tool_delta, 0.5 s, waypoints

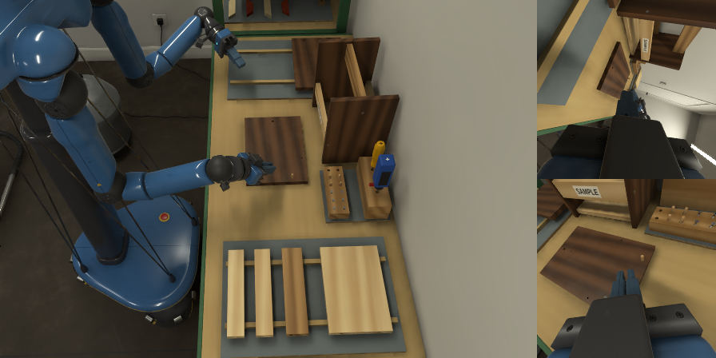R 5 1200 928, 62 61 49, 59 5 -81, 6. L -97 1134 1343, 60 34 -72, 21 -94 -27, 0. Base. Camera 1278, 0 80 59, 100 0 0

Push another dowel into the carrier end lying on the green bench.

R477482493499496494494 L500500500 B500500500
